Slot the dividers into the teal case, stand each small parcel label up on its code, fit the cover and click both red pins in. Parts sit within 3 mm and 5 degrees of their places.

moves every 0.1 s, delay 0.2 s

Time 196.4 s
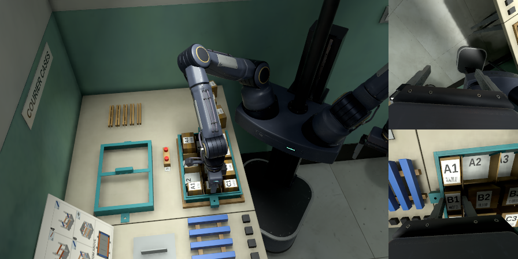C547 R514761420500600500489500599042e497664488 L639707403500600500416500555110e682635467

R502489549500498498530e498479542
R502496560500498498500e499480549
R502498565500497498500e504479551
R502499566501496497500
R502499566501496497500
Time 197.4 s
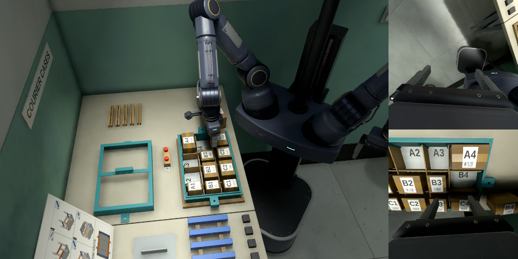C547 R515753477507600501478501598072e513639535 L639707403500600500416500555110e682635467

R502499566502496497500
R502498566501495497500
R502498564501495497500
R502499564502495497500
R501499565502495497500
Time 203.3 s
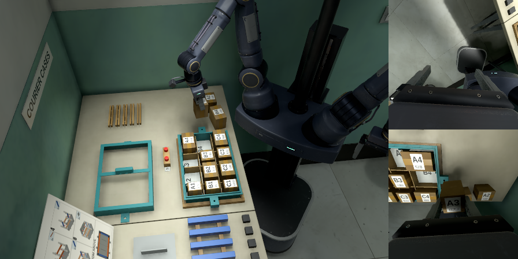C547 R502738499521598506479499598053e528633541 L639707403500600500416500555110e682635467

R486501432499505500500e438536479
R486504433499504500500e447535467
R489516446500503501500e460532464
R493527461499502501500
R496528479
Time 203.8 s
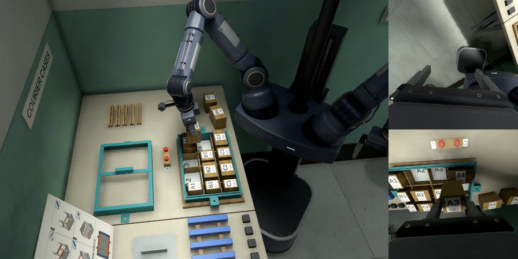C547 R495740464521598503487500599053e498651529 L639707403500600500416500555110e682635467

R498522493499501500500
R500512499
hold
R501500501
hold
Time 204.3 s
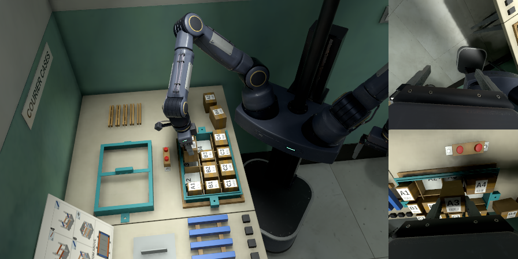C547 R493751456521598502489500599053e492658523 L639707403500600500416500555110e682635467

hold
R500499501
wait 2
R501509500
R500519500
R500528500
R501531501e487518494
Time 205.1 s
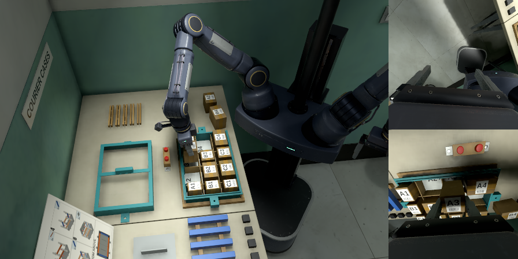C547 R493754456521598502489500599053e491660522 L639707403500600500416500555110e682635467

R501525501
R500515501499500500510
R500506500500500500505
hold
hold
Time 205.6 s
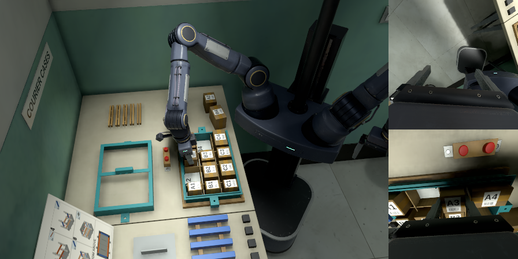C547 R493766456521598502489501599053e486666519 L639707403500600500416500555110e682635467

R501499501
hold
hold
hold
Re504495496
Re510486489
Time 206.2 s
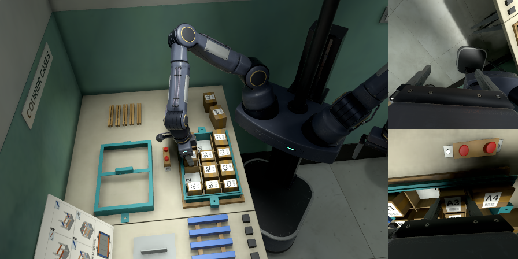C547 R493766455521598502489500599058e486666519 L639707403500600500416500555110e682635467

Re515480483
Re517480481
Re517482481
Re516484482
Re516486482
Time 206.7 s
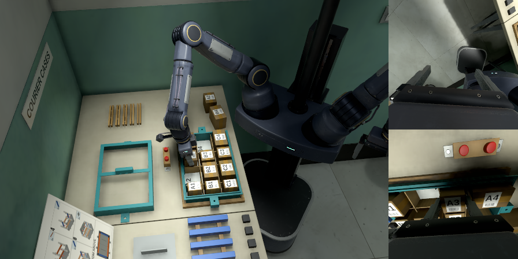C547 R493766455521598502489500599058e494657511 L639707403500600500416500555110e682635467

Re517488481
Re517489481
Re517490481
Re517491481
Re517493481
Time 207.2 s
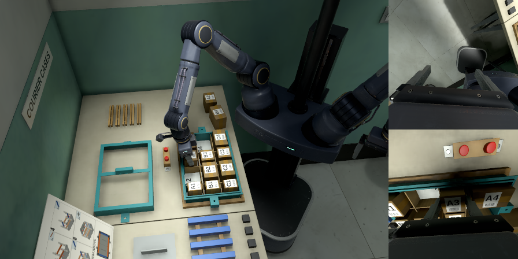C547 R493766455521598502489500599058e503651502 L639707403500600500416500555110e682635467

R501500501e517494480
Re517495480
Re518496480
Re518498479
hold
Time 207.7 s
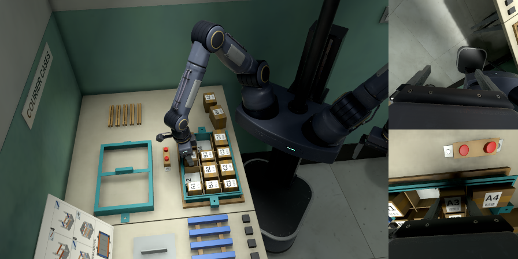C547 R493766455521598502489500599058e512647491 L639707403500600500416500555110e682635467

hold
hold
R500492501e505496501
R500483502
R502473506
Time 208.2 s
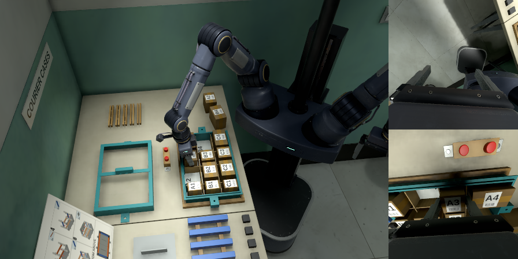C547 R493766456521598502489500599058e515647489 L639707403500600500416500555110e682635467

R504469514
R508477531
R513489547500499500533
R515497557
R516499562500499500500
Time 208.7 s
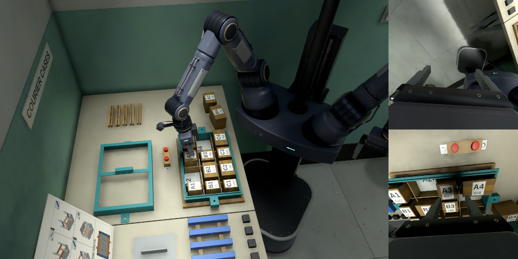C547 R495754464521598502489500599058e521638502 L639707403500600500416500555110e682635467

R516499562500499500500
R516499562
R516499563501498500500
R516499563
R516499563
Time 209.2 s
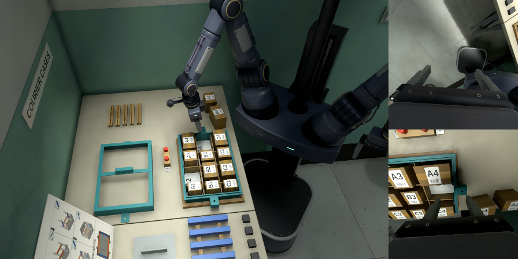C547 R504754497521598502487501599076e527631526 L639707403500600500416500555110e682635467

R516499563501499500500
R516499564
R515499562501499500500
R513502556501499500500
R511506546
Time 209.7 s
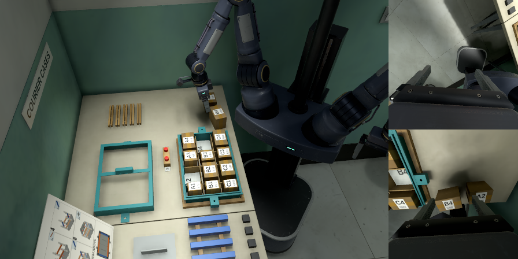C547 R512753530521598502485501599091e541631547 L639707403500600500416500555110e682635467

R507511528
R502514514
R499510505
R499504502
hold
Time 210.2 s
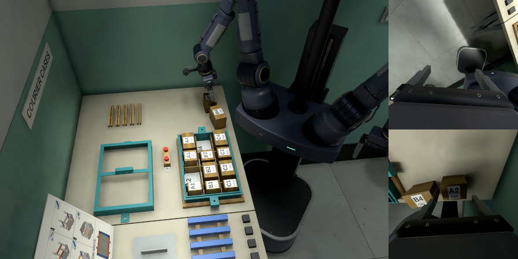C547 R516758546521598503484501599091e537630543 L639707403500600500416500555110e682635467

hold
hold
hold
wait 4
R500510498
R499520499e455508453
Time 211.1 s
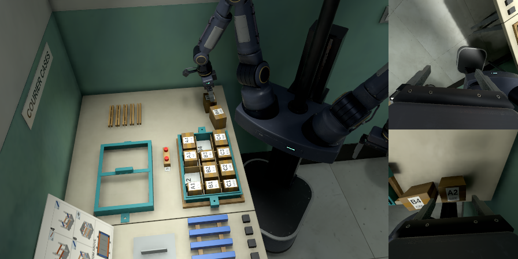C547 R516759546521598503484500599091e537630542 L639707403500600500416500555110e682635467

R498523501e453514459
R499521502e463516478
R501512501e481509494
hold
hold
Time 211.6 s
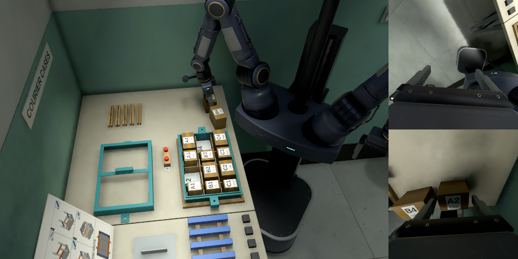C547 R516768546521598504484500599091e517636527 L639707403500600500416500555110e682635467

R500500500500500500479
R500500500
hold
hold
hold
